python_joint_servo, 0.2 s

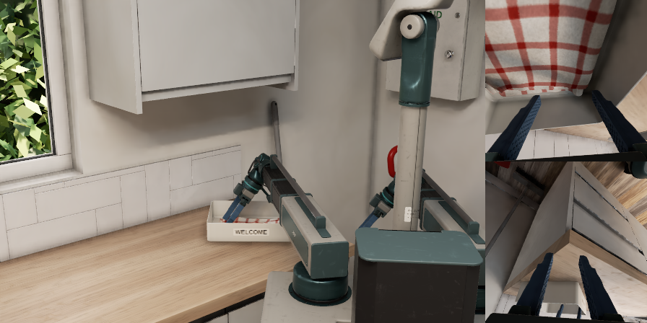R joints -7 72 83 33 -78 -75, 636 25 961, 14 55 -82, -98 21 -2, 40. L joints 15 139 145 -35 -90 85, 677 481 961, -15 55 -82, -98 -18 5, 80. Torso joints 668. Camera -1239 206 1742, 95 11 -28, 11 -99 0
right.servo_j([-0.115, 0.072, 0.083, 0.574, -1.367, -1.306])
right.gripper.move(0.040)
left.servo_j([0.265, 0.139, 0.145, -0.610, -1.565, 1.475])
left.gripper.move(0.080)
torso.move(0.668)

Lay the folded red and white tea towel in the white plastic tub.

left.servo_j([0.262, 0.142, 0.148, -0.613, -1.556, 1.484])
left.gripper.move(0.067)
